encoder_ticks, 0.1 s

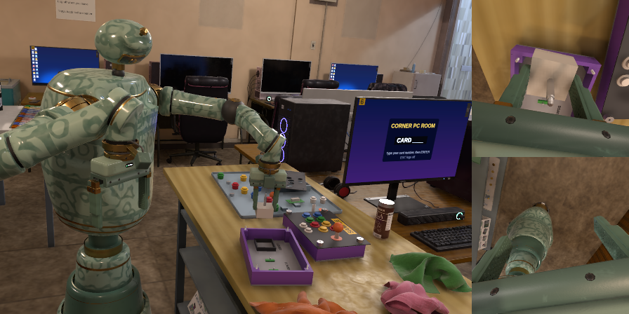R joints -41 77 70 131 157 -146 114, 274 -436 1111, 0 1 -100, -40 -92 -1, 110. L joints 93 13 -98 74 119 -98 14, 529 53 966, -1 1 -100, 97 23 -1, 51. Torso joints 362. Base. Camera 621 -1161 1463, -15 95 -27, 98 18 7
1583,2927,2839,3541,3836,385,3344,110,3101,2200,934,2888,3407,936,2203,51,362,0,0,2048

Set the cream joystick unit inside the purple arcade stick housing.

1583,2927,2840,3541,3837,385,3344,110,3072,2111,936,2768,3387,954,2200,41,362,0,0,2048
